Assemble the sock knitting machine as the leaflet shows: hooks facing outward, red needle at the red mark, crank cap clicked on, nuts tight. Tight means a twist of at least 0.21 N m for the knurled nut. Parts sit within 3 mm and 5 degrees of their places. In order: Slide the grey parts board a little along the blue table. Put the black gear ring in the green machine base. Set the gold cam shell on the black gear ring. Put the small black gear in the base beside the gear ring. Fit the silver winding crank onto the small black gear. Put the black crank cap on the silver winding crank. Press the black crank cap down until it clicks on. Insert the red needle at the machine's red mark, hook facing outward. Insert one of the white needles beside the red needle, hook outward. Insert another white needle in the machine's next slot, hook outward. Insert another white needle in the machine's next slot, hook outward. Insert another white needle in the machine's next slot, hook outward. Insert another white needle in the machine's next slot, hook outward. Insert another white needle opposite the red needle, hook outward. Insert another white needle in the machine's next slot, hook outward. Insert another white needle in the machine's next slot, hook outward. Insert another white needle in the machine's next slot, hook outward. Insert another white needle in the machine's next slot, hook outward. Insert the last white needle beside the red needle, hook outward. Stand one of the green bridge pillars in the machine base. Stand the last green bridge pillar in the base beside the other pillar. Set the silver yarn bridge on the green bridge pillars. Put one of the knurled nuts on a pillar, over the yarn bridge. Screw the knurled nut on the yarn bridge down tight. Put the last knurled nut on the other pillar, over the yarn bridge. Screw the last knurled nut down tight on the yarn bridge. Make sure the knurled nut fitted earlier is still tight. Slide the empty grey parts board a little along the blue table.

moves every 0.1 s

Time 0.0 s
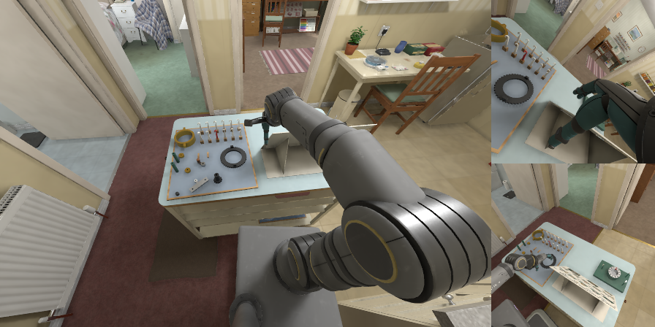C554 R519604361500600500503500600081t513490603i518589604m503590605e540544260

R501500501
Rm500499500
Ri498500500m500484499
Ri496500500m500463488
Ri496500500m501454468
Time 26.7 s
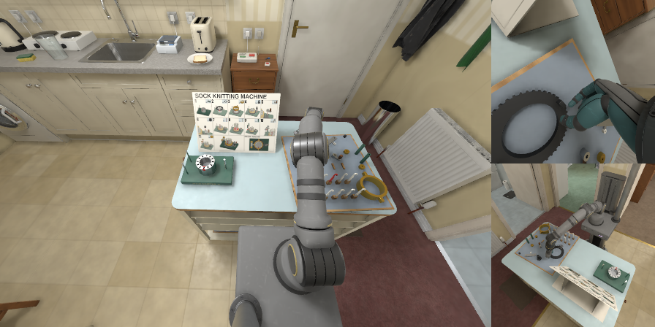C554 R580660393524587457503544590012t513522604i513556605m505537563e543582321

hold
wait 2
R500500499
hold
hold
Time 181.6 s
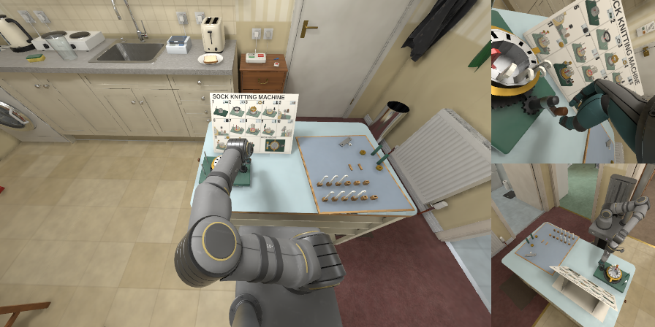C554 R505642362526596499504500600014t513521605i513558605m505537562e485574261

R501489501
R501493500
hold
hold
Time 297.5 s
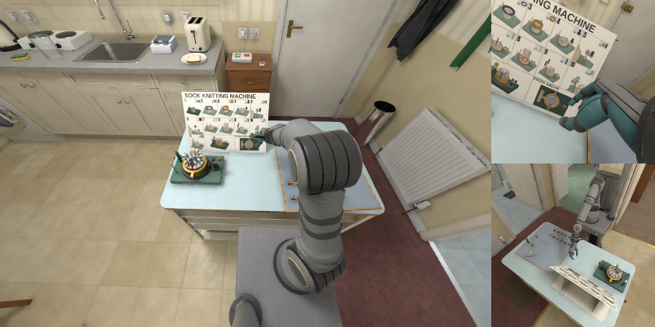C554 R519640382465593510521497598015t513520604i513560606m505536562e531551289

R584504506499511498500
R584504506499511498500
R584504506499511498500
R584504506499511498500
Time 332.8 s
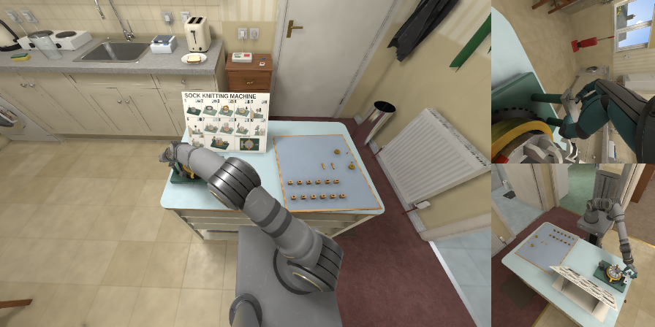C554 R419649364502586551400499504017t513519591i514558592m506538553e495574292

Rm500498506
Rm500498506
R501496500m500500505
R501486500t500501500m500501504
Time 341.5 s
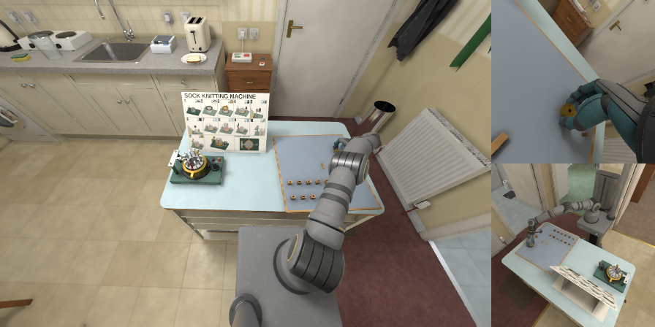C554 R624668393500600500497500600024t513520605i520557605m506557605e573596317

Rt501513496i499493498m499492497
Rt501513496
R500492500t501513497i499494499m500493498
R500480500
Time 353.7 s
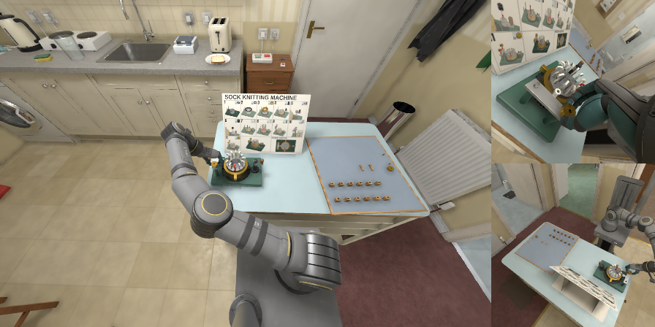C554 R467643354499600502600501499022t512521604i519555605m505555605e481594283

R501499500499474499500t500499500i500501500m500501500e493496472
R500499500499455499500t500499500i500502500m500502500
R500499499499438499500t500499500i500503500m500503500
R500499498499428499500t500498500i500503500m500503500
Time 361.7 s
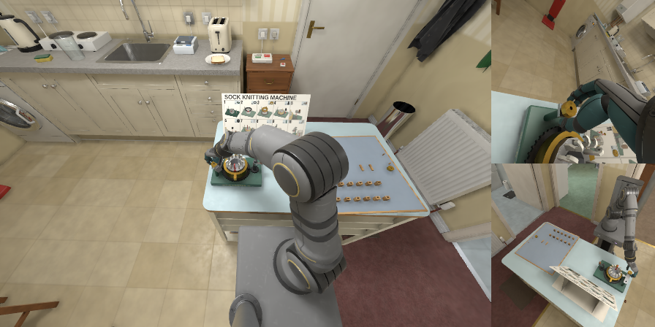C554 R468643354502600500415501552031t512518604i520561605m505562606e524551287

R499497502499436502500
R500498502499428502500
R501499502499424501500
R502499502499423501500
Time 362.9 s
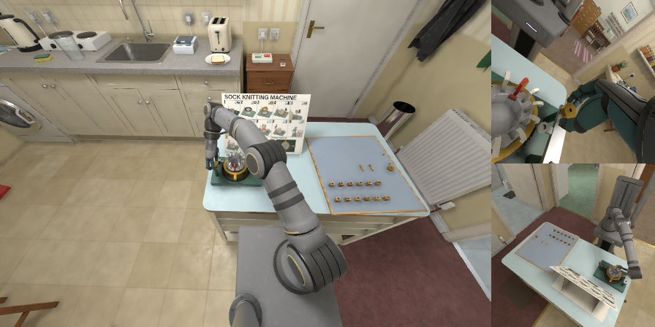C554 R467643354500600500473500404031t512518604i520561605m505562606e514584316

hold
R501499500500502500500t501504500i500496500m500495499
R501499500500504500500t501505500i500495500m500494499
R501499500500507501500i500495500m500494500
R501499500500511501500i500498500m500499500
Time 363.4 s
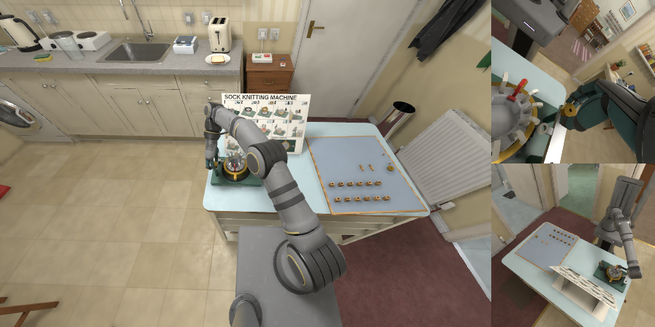C554 R467643354500600500470500405024t513521604i520557605m505558606e514584316

R501499501501528500500t500504499i499498499m500498499
R501499500500547500500t501509498i499496499m500495498
R502499500500562500500m500495498
R502499500500568500500t501509498i499495499e525447466
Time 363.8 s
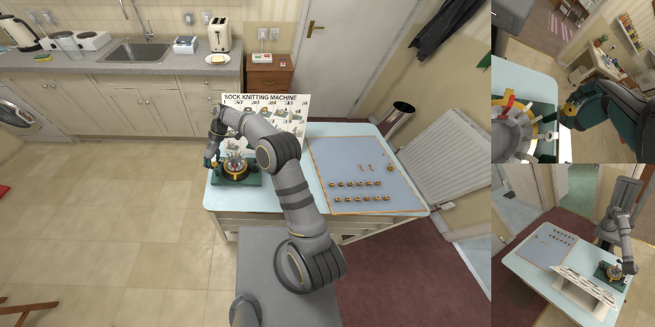C554 R467643354500600500433500426022t513522604i520557605m505558605e521573312

R502499500500570500500t501510497m500495498
R502499500500570500500t501512497i499494499m500494498
R502499500500571500500
R502499500500570500500t501513497i499493498m499493498
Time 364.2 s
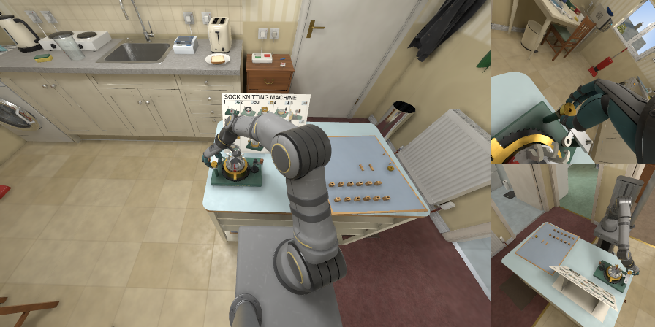C554 R467643354501600500400501495022t513522604i520556605m506557605e526558299

R502499500501567500500
R502500500501563500500
R502500500501557500500
R501500500501551500500
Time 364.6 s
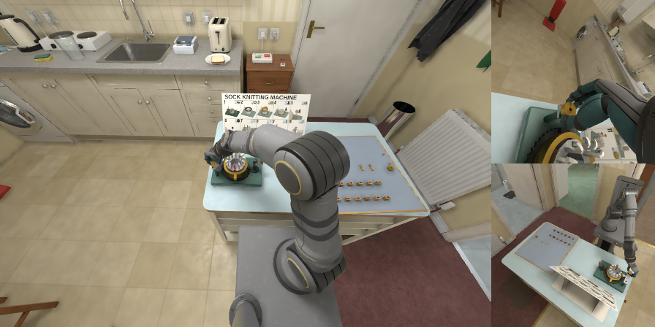C554 R467643354501600499423501563021t513524604i521557605m505557605e524551286

R501500500501547500500
R501500500501547500500e450509457
R501500501501551499500
R501499501501557498500
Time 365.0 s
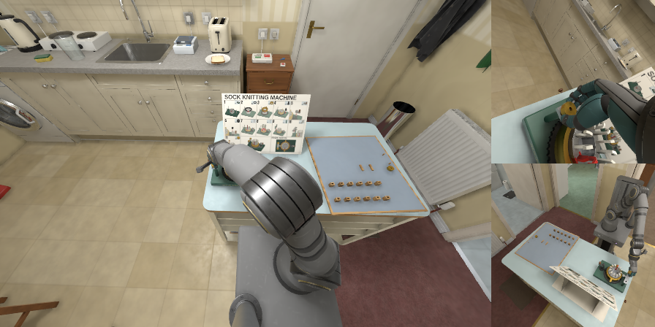C554 R467644354499600498466502594021t513524604i521557605m504557605e510553273

R501498502502563498500
R500497502502567498500
R500498501502569498500
R500498501502570498500
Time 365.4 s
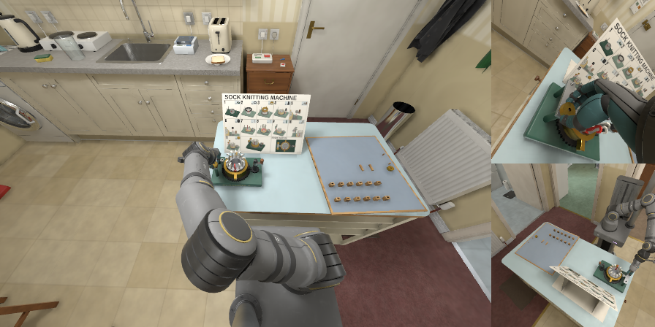C554 R467643354498600498538502593021t513522605i521556605m504555605e490569261

R500499501501570498500
R500499501500571498500
R501499501500571498500
R502499501499566498500
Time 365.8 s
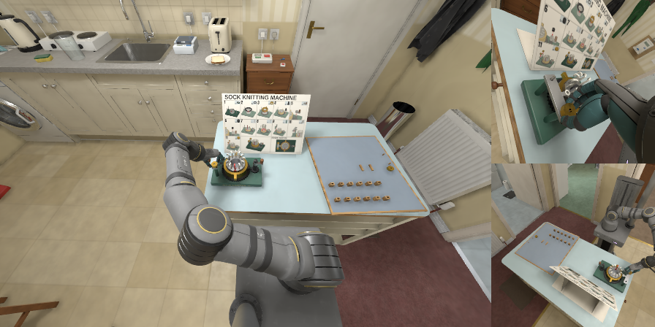C554 R467643354498600500593502538021t511523604i521556605m504556605e481585273

R502499500499546498500
hold
hold
hold
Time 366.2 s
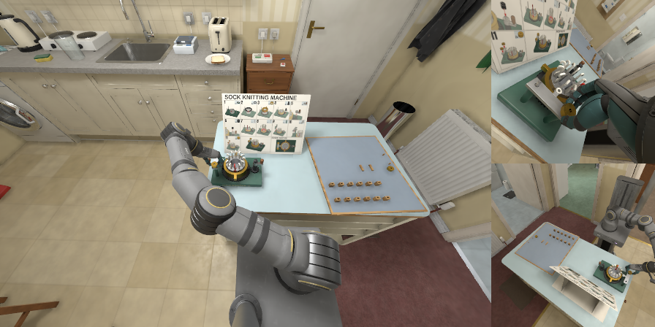C554 R467643354499600501600501499021t511522604i521556605m504556605e482591285

Rt503512497m501495498
R502499500499500499500t503509498i499496499m501496499
R502499500499495499500t501504499i499498499m500498499
R502499500500488500500t499500500i499500500m499500500
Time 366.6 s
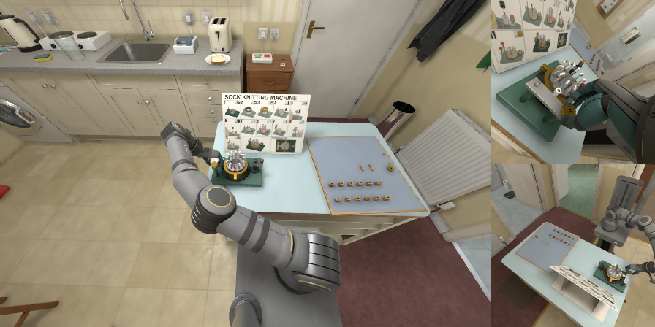C554 R467643354500600500600500499022t512522605i521556605m505557605e482592285

R501499500500471500500t500499500i500501500m499501500
R501499500500452500500i500502500m500502500
R501499499500436500500t500499500i501503500m500503500e502466439
R501499499500427500500t500498500i500504500m500504500
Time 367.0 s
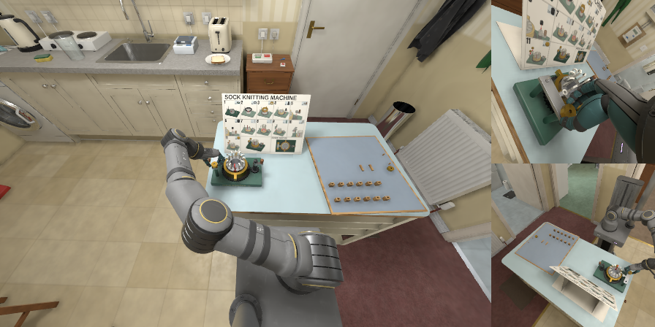C554 R467643354499600499591501542026t512520605i520558605m504559605e481585272

R502499498501423500500t500497500i500502500m500502500
R502500499501422499500m500501500
R502501499501423499500
R502503498500423500500i500501500m501500500
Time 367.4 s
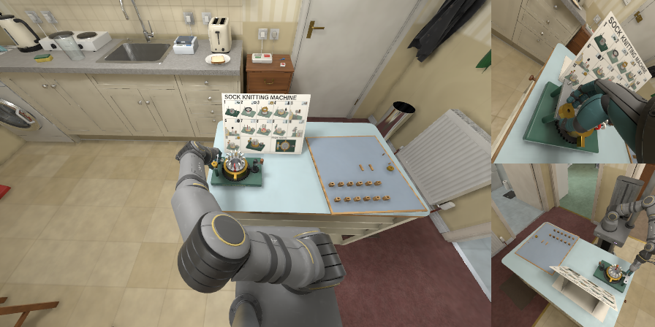C554 R467643354500600499528501596031t512517605i521560605m504561605e491567262

R501501498500429501500t501500500
R500498499501439502500
R499496500502449502500e560476544
R499496501502454501500m500502501e549488539
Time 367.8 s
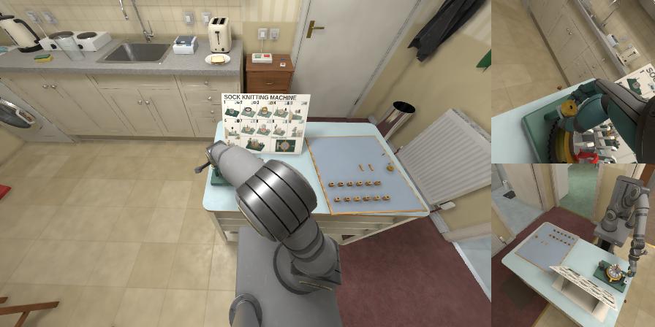C554 R467644353501600498457502590031t512517605i520561605m505560605e512552276

R500496502501455501500e541495536
R500495502501454501500
R499495502500452502500
R499496502500444502500
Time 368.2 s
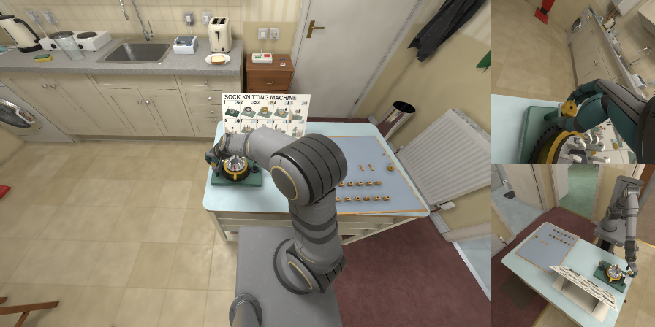C554 R468644354502600500419502558032t512517605i521562605m505562606e524551287

R499497502499435502500
R500497502499428502500
R501498502499424502500m500500499
R502498502499423502500e487544547
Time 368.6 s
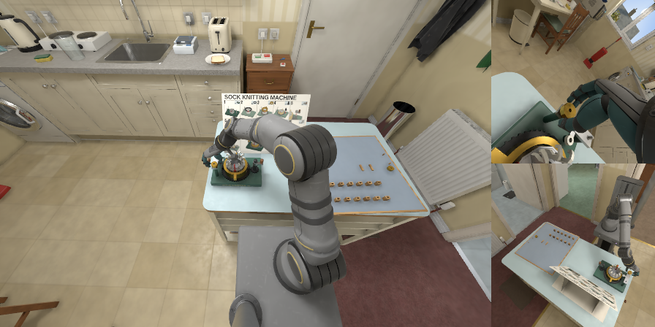C554 R467643354501600501401502486032t512517605i521561605m505562606e526559300

R502499502499423501500
R502500501499423500500
R502500501499425500500
R503500501499443500500
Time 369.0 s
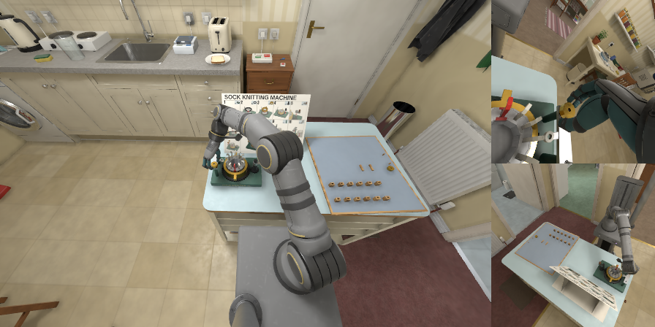C554 R467643354500600501446501416032t513517605i521561605m505562605e519576313

hold
R502499500499487499500
R501499499
hold
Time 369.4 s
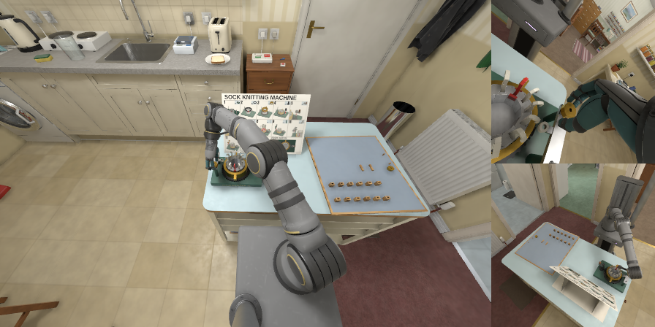C554 R467643354500600500472500404032t513517605i521561605m505562605e514584316

hold
R501500500500502500500t500505499i499496500m500496500
R501500500500504500500t500506499
R502499500500506500500t500505500i500496500m500496500
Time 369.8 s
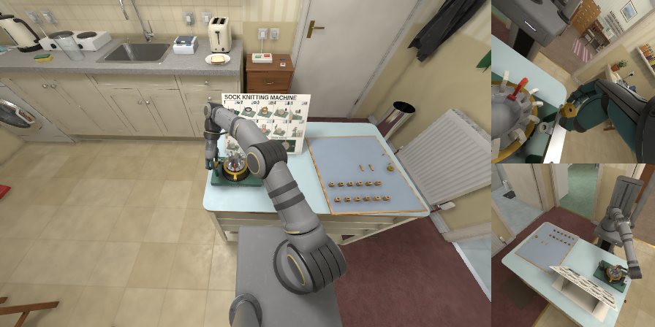C554 R467643354500600500471500404026t513520604i520559605m505559605e514584316

R502499500500511500500t500503500i500498500
R501499500500528501500t500501500i500499500m500499500
R501499500500547501500t501506499i499497500m500497499
R502499500500561500500t501511497i499495499m500495498e528448475
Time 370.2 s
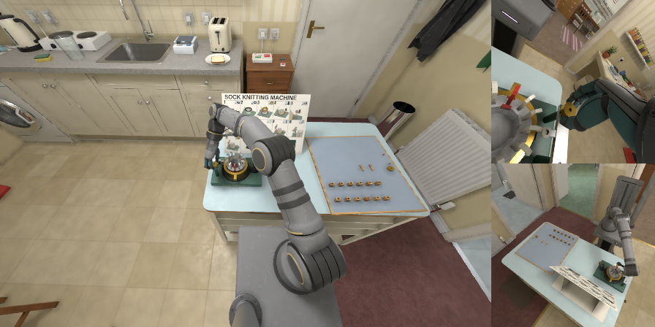C554 R467643354500600500448500415023t512522604i520558605m505558605e519577314

R502499500500568500500t502512497i499494498m500495498
R502499500500570500500t502513496i499492498m500493498
R502498500500571500500
R502498499500571500500m500494499
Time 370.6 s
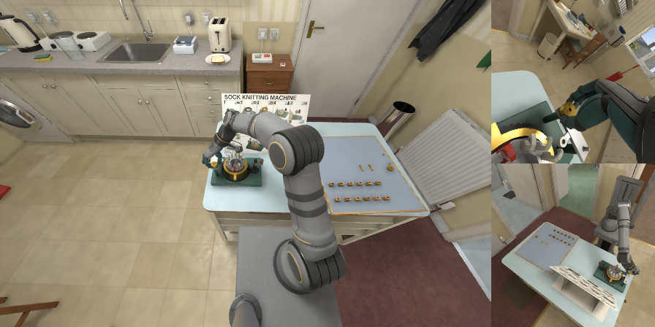C554 R467643354501600500403501475021t512523604i520557605m505556605e526561303

R502499499500570500500t502513497
R502499499501567500500
R502500499501563500500
R502500500501557500500
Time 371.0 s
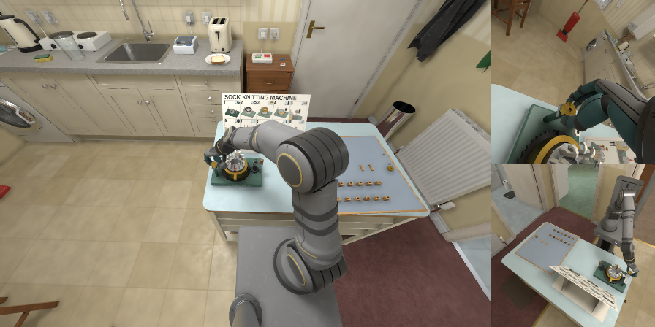C554 R467643354501600499413501550021t512523604i520557605m505557605e526552289

R501500500501551500500
R501500500501546501500
R500500500501545500500e452509458
R500500500501550499500
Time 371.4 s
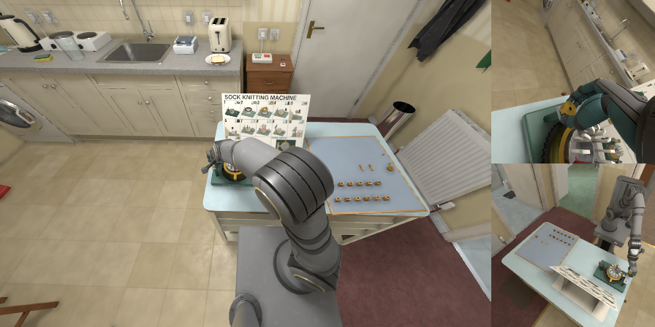C554 R467644354499600499453501588021t513524604i520558605m505557605e515551277

R500499501501556498500
R500498501502562498500
R500497501502566498500
R499497501502569499500
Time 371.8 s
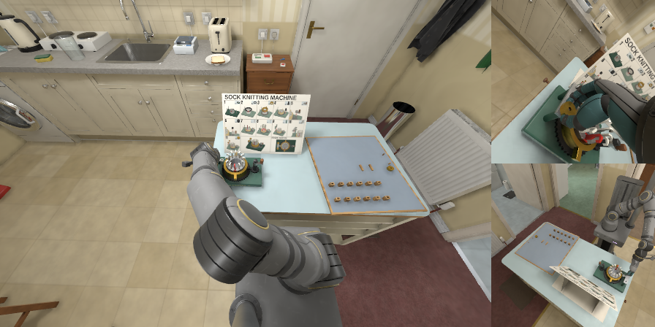C554 R468644354499600498517502599021t513523604i520557605m505556605e494564263

R499498501502570498500
R499498501501571498500
R500499501500571498500
R500499501500571498500
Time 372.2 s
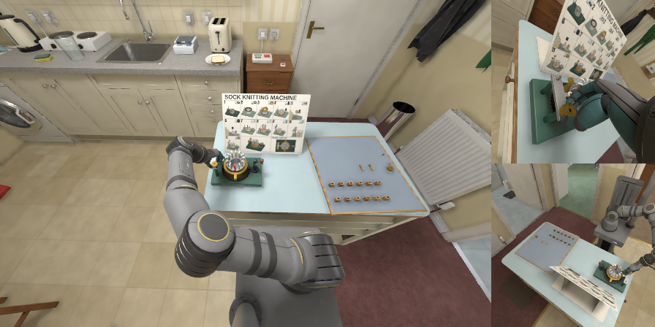C554 R467643354498600500582502557021t511522604i520556605m505556605e482581268

R501499501500567498500
R501499500499548498500t505514496i499494498
R502499500
R502499500499510499500
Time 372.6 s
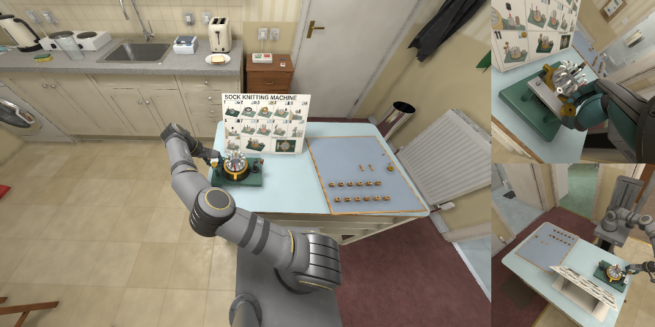C554 R467643354499600500600501501021t511523604i520556605m505556606e482591284

hold
hold
hold
R501499501500492499500t503507499i500497500m500497499
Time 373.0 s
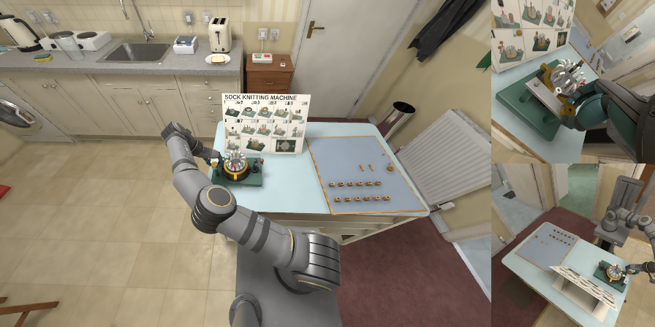C554 R467643354499600500600501498021t511522604i520556605m505556605e483591285

R501499501500481499500t500501500i500501500m500500501
R501499500500462499500t500499500m500501500
R501499500500445499500t500499500i500502500m500502500e497473446
R501499499500433499500t500498500i500503500m500502499
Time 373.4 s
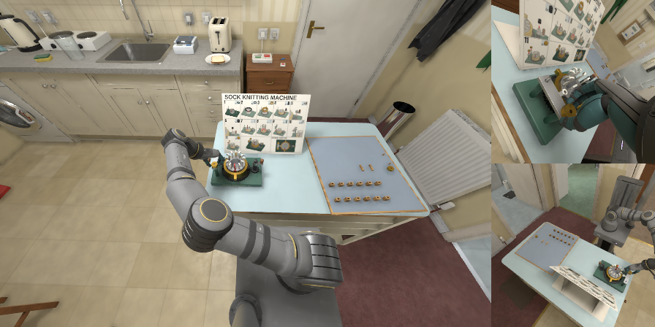C554 R467643354499600500592501539026t512520605i520558605m505558606e481586275

R502498498500428499500t500498500i500503500m500503500
R502499498500426499500t500498500m500503500
R502500498501426499500t500498499
R501501499501425499500
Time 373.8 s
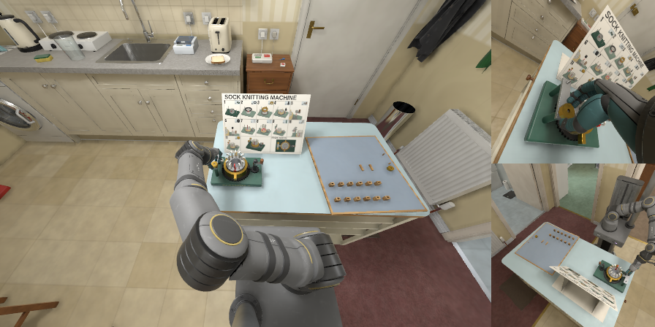C554 R468643354499600499535501594031t511517604i520560605m505561606e488570262

R501502499501427499500
R500500499501435500500t501500500
R499498500501445501500e560465542
R499497500501453501500
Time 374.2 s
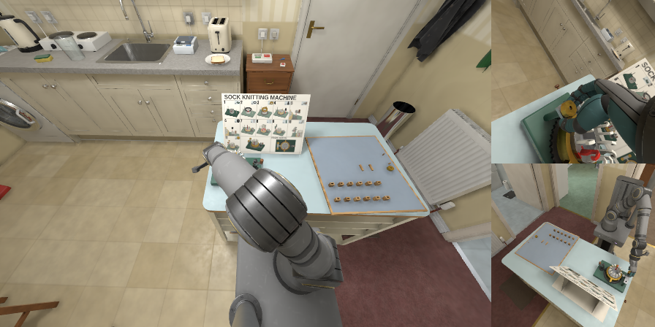C554 R467644354501600499465501594031t512517604i520561605m505561605e507554272

R500497501501457501500m501501500e549487539
R501496501501457500500
R500496501500457501500
R499495502500455501500e529504533
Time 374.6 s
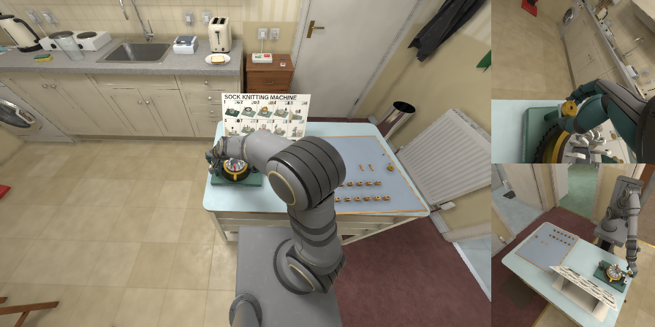C554 R468644353502600500426502568032t512517604i520561605m506561605e522551284

R499496502500446502500e521510535
R499496502500437502500
R499497502499429502500
R500498502499426502500
